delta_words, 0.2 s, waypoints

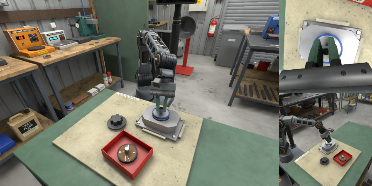R 77 351 431, -11 84 -53, -98 0 20, 15. Base. Camera 454, -2 54 84, 100 3 0

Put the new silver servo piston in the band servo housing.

R down 8 away 1 close 15 B500500500
